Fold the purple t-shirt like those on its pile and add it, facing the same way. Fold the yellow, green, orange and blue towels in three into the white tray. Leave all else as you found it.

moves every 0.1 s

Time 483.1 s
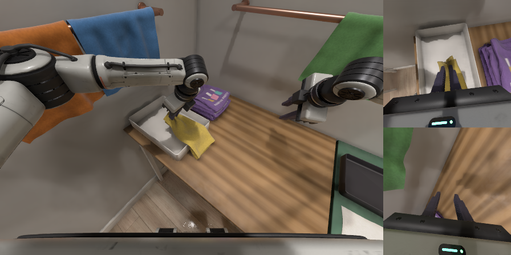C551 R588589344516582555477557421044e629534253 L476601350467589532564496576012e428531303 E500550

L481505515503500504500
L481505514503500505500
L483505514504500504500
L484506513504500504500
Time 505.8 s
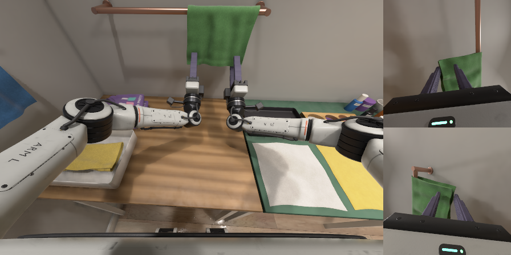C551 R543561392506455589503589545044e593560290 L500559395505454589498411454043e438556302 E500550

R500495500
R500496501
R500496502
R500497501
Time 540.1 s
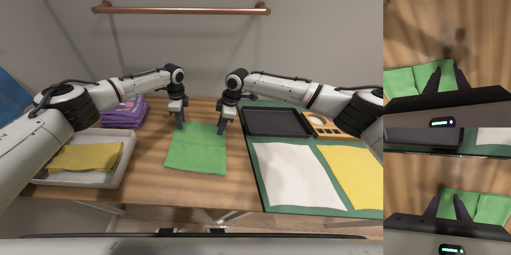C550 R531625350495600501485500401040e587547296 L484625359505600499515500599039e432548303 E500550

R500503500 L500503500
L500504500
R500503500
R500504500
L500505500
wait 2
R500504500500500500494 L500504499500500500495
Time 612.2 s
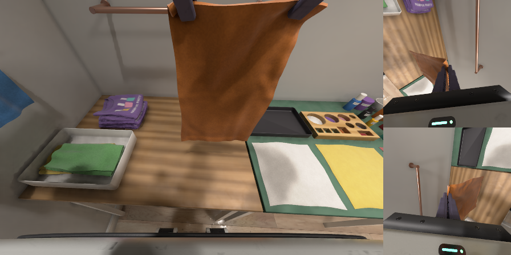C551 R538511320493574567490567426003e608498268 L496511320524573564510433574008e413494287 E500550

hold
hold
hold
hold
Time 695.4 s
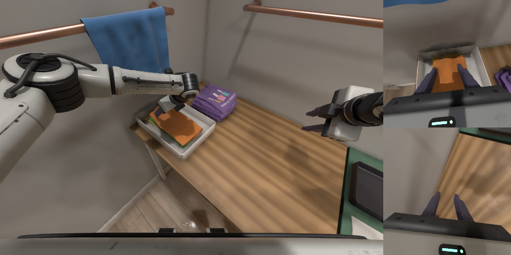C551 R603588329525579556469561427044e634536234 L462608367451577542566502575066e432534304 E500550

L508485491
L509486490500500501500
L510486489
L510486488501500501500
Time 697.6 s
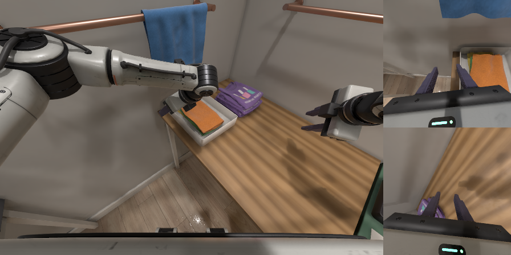C551 R602588330525579556469561427044e634536233 L471595354449574543566502575060e438525307 E500550

B464498558
R500500500 B470498548
B479499534
R501501500 L502500500 B490500518
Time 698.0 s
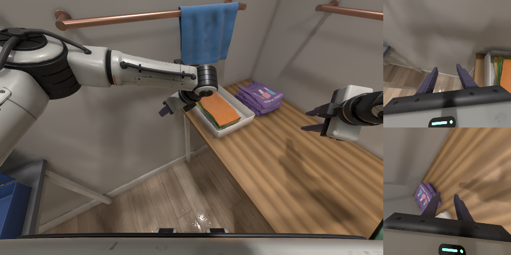C550 R602588330525579556469561427044e634536234 L471595354449574543566501575060e436525305 E500550

R501501500
R502501500 L502501502
hold
hold
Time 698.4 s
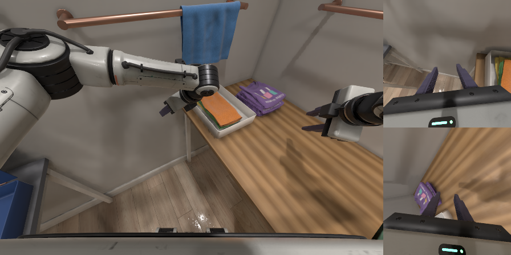C551 R603588329525579556469561427044e634536233 L471595354449574543566502575060e437525303 E500550

hold
L499500500
hold
hold
hold
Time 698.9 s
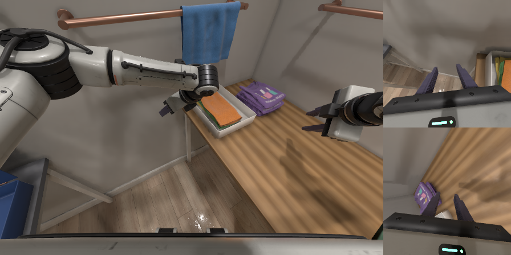C551 R603588329525579556469561427044e634536233 L471595354449574543566502575060e436525303 E500550

R495498506503498500500 L503498501504500498500
R489497512506497500500 L505497503508500496500
R486497514508496500500 L506496504510500496500
R486496515509496500500 L506496504510500496497
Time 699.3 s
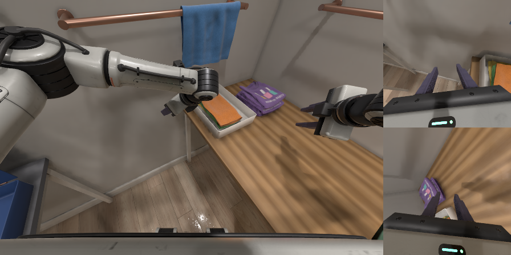C551 R598587334522573564473568432044e634536235 L473593355453571552566489575060e435525303 E500550

R485495516509495500500 L507495504510500495500
R484495517509495500500 L507495504511500495500
R485495517509495501500 L507495504511501495500
R484495517509495501500 L508495505512501495500
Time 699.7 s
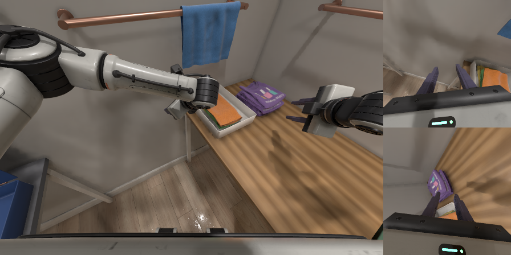C551 R591585342517564575477577440044e633537237 L477591357459565564565472571057e434524303 E500550

R484495517510495500500 L508494505512500494500
R484494518511495500500 L508494505512500494500
R483494518511494500500 L508493505513500495500
R482494519511494500500 L509493505513500494497
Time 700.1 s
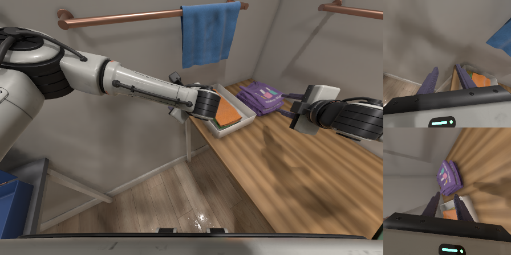C551 R584582350510551586482586451044e632539241 L480588359464555576561452563054e434525303 E500550

R482494519511494500500 L509493505514501494500
R482493519511494500500 L508493505514501494500
R482493519511494501500 L508492506514500494500e508500500
R482494519511494501500 L509492506514500494500e509501500
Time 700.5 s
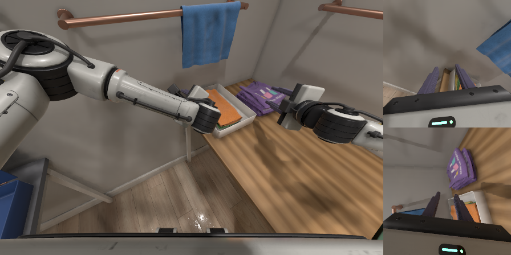C551 R576579359501535594485593465044e631541247 L484584362469540586556434550054e436526303 E500550

R481493519512494500500 L509491506514500494500
R481493519512494500500e494507515 L508492506514500493497
R482493518511494500500e495506513 L508491506515500493500
R482492518512494500500e493508515 L509491506514501494500
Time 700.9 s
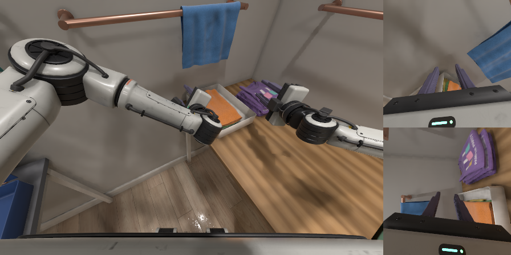C551 R567576367493518598488597481044e628545253 L488581364473523593548419534051e440529304 E500550

R482492518512494500500e492511515 L509491506514501494497
R482492518511494500500 L509490506514500494500
R482493517511494500500 L508490506514500494500
R483492517512494501500 L508491506514500494500
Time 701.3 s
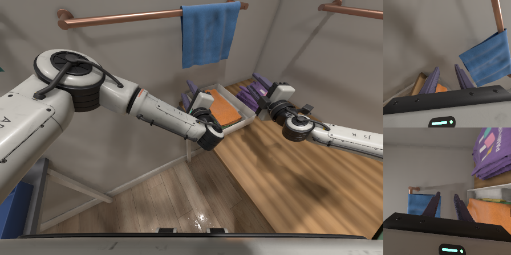C551 R559573375484501599489599497044e625550260 L492576367475505597540410515049e444533304 E500550

R483492517511494501500 L508491506514500494500
R484492516511494500500 L508490506514501494500
R484493515511494500500 L507490506513501494497
R484493515510495500500 L507490506512500494500
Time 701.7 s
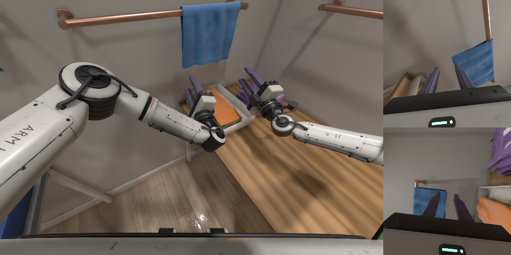C551 R552569383475484596487598513044e619557266 L495572370475487596531405496048e450538303 E500550

R485493514510495500500 L507490506512500495500
R486493514510495500500 L507491505512501495500
R486493513509495500500e485506516 L507491505512501495500e507518497
R486493512509496500500 L506491505511500495500e505523497
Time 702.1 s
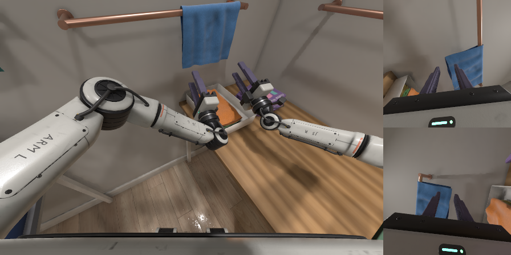C551 R546567388469472591486596525044e613561273 L498568372474474593524405480046e454544302 E500550

R487494512508496500500 L505491505511500495500e505521496
R488494512508496500500 L506491505510501496500e507518496
R489493511508496500500 L506492505510501496500e507518494
R490495509507496500500 L504493504509500496500e506517494
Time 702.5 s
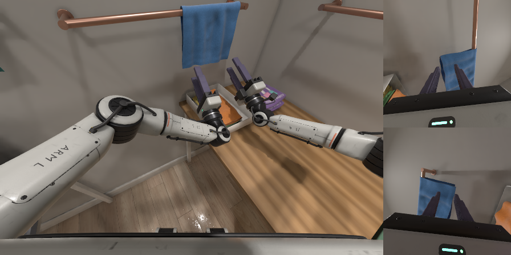C551 R540564394462459583484591537044e606563279 L501564375471460587516408463046e457553299 E500550

R494497505 L503496502505500498500
R498499502
hold
hold
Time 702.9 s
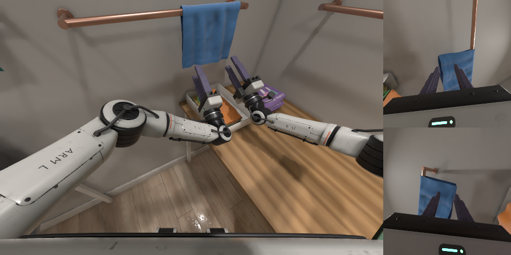C551 R539563395461458582483591539044e603563281 L501563375471458586515409461046e458555298 E500550

hold
hold
L497499504
L495499508501500500500e496505500
L494499510502499501500e496508498
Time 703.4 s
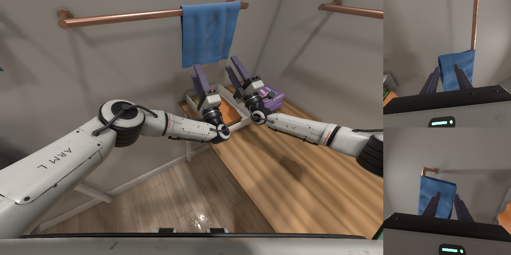C551 R539563395461458582484591539044e603563281 L500563377470457585515410460046e457556299 E500550

L494499510e498506499
L494498511502500501500
L494497512
L494496512
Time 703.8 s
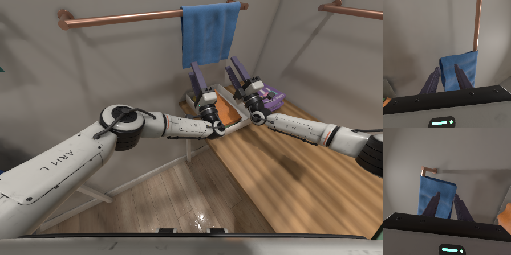C551 R539563395461458582484591539044e603563281 L498562382471455584517411458046e457558298 E500550

L494495512500499500500
L495495511
L496494509
L496493508
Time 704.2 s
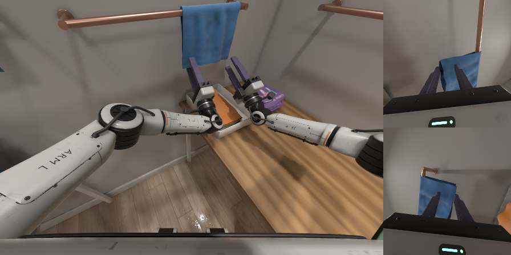C551 R539563395461458582484591539044e603563281 L495560387470455584517411458046e456557298 E500550

L497493506
L498495503
L499498501500501500497
hold
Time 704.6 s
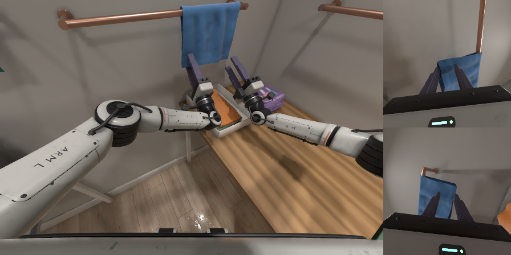C551 R539563395461458582484591539044e603563281 L494558388470455584517411458046e455555299 E500550

L501500499500500500508
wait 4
L500500500
hold
hold
L500500500500500500490
L500500500500500500490
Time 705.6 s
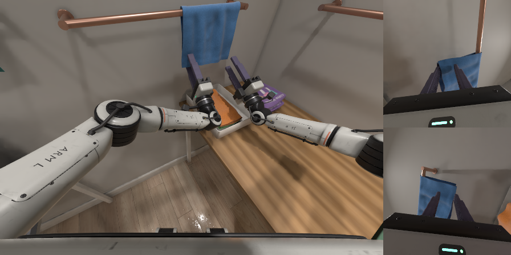C551 R539563395461458582484591539044e603563281 L494558388470455584517411458044e455555299 E500550

L500500500500500500490
hold
hold
L500500500500500500504
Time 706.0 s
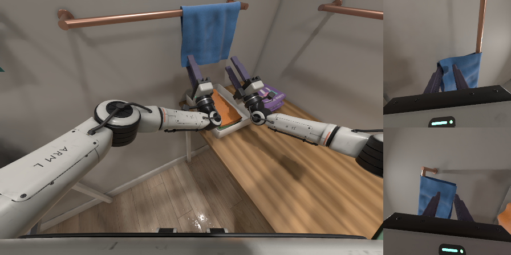C551 R539563395461458582484591539044e603563281 L494558388470455584517411458034e455555299 E500550

L500500500500500500497
hold
hold
hold
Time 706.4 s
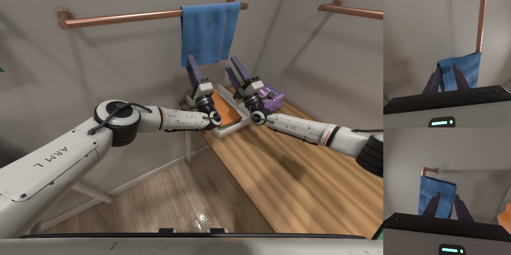C551 R539563395461458582484591539044e603563281 L494558388470455584517411458035e455555299 E500550

hold
hold
L500500500500500500494
hold
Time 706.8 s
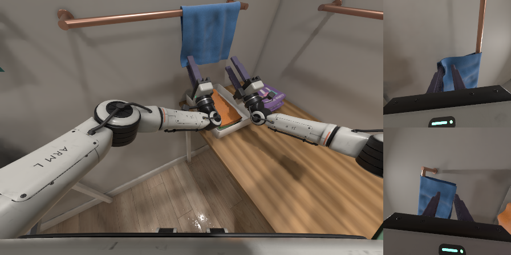C551 R539563395461458582484591539044e603563281 L494558388470455584517411458025e455555299 E500550

hold
hold
L500500500500500500494
hold
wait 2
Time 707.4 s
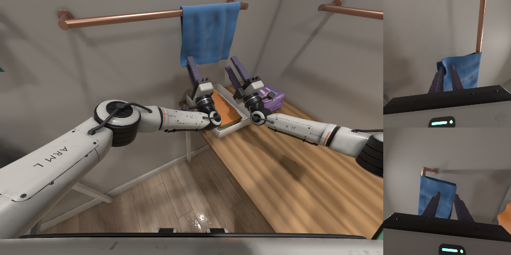C551 R539563395461458582484591539044e603563281 L494558388470455584517411458019e455555299 E500550

L500500500500500500493
hold
hold
hold
L500500500500500500495
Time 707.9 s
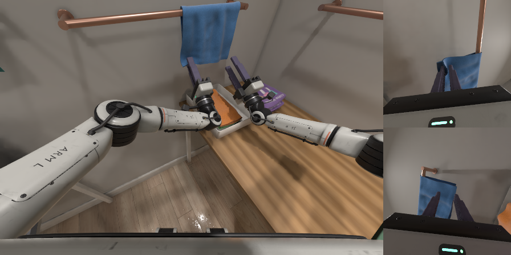C551 R539563395461458582484591539044e603563281 L494558388470455584517411458012e455555299 E500550

hold
hold
hold
L500500500500500500495
hold
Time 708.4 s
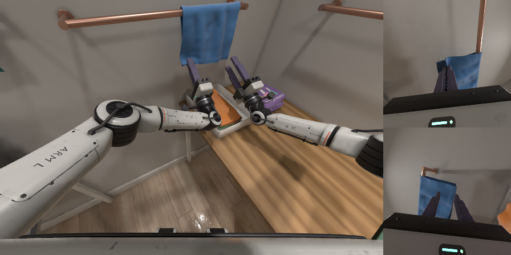C551 R539563395461458582484591539044e603563281 L494558388470455584517411458003e455555299 E500550

hold
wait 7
L502499496
L503498492499500499500
L504497490498500499500
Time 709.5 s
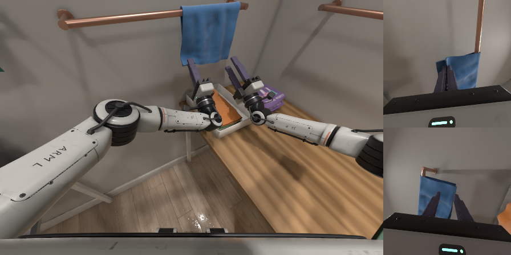C551 R539563395461458582484591539044e603563281 L495557386470456584516410459003e455555299 E500550

L505497490
L504498489499499499500
L505498489498500499500
L505498490
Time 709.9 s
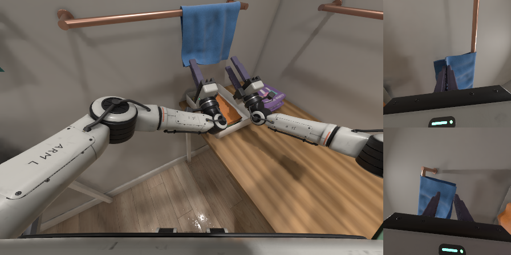C551 R539563395461458582484591539044e603563281 L497556381470458586515409461003e454553300 E500550

L503498492499500500500
L502499495
hold
hold
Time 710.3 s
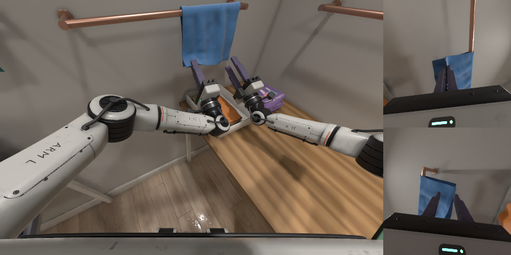C551 R539563395461458582484591539044e603563281 L498556379470459586515409462003e453553300 E500550

hold
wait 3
L501500501
hold
hold
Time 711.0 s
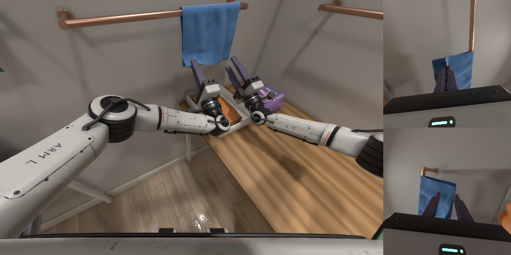C551 R539563395461458582484591539044e603563281 L499556379470459586515409462003e454553300 E500550

hold
hold
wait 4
R497501503501500500500
R494502507
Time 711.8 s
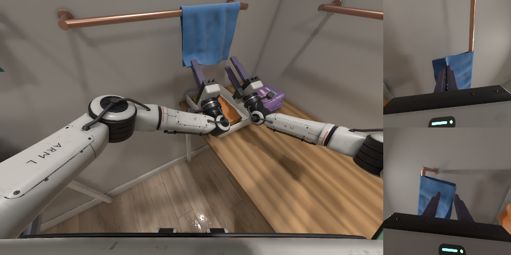C551 R538564396461457582484590539044e602564282 L499556379470459586515409462003e454553300 E500550

R492502509501500501500
R493501510502500501500
R492501511502500501500
R492500512
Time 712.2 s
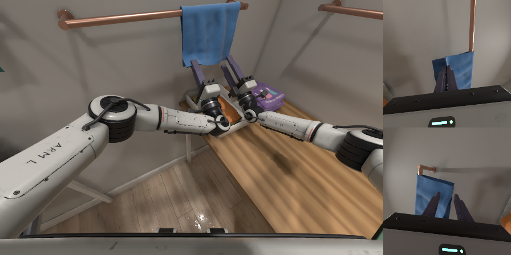C551 R535564401462455581482589542044e596565286 L499556379470459586515409462003e454553300 E500550

R493499512
R494498512
R494497511
R495495510
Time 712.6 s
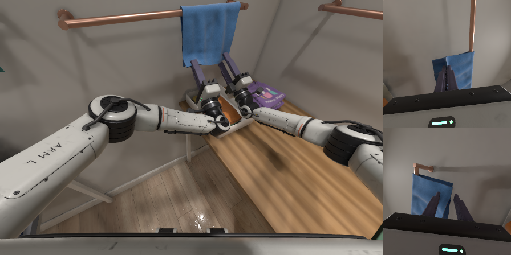C551 R532563406462455581482589542044e590565289 L499556379470459586515409462003e454553300 E500550

R496493508
R497492506
R499495503
hold
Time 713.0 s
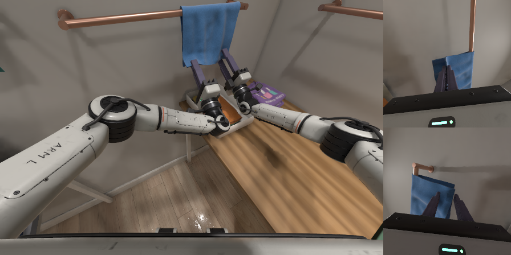C551 R531560408462455581482589542044e588564291 L499556379470459586515409462003e454553300 E500550

hold
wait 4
R500499500500500500508
R501498499500500500515
R501497499
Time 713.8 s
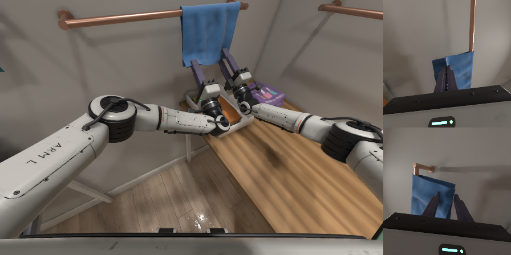C551 R531560408462455581482589541053e589564291 L499556379470459586515409462003e454553300 E500550

R501497499500500500522
R500497499
R500497498
R500497498
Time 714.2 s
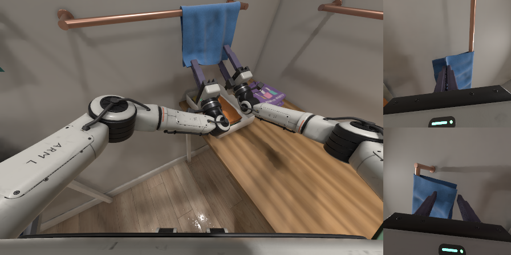C551 R531559407462455581482589541066e590563290 L499556379470459586515409462003e454553300 E500550

R501497499
hold
hold
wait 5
R499499501
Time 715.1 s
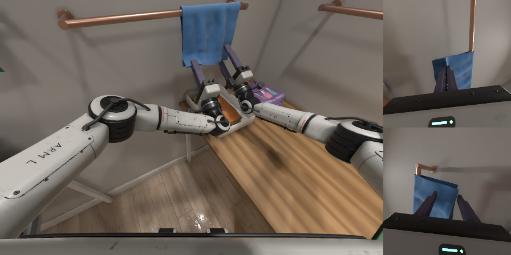C551 R532558407462455581482589541066e590563290 L499556379470459586515409462003e454553300 E500550

R499497501
R499496501
R499497501500500500491
R499499501
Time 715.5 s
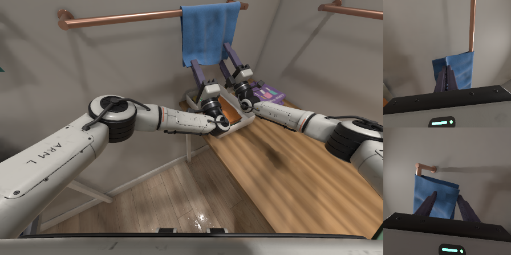C551 R531557407462455581482589542066e590562290 L499556379470459586515409462003e454553300 E500550

R499501501500500500490
R499502501
R500503501500500500490
R500502500500500500490
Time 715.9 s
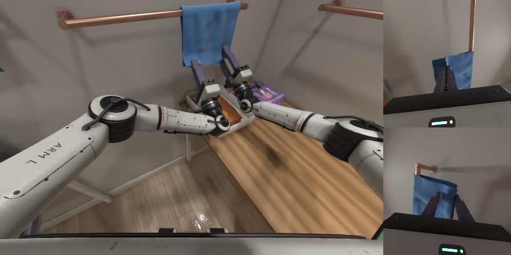C551 R531557408462455581482589542046e589563291 L499556379470459586515409462003e454553300 E500550

R500502500500500500490
R500502501500500500490
R500502501500500500490
R500502500500500500490
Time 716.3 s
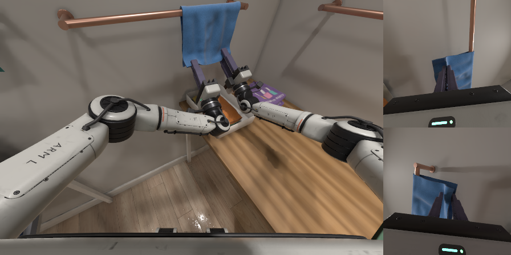C551 R531558408462455581482589542026e589563291 L499556379470459586515409462003e454553300 E500550

R500502500500500500490
R500502501
R500502501500500500492
R500502501
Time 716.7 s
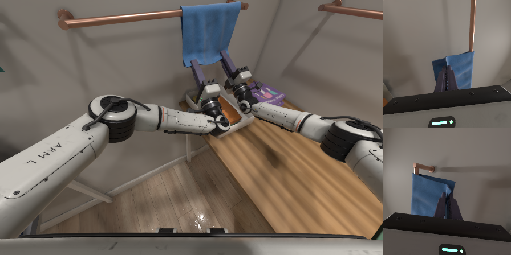C551 R531559408462455581482589542010e588563291 L499556379470459586515409462003e454553300 E500550

R500502501500500500495
R500502500500500500495
R500502500
hold
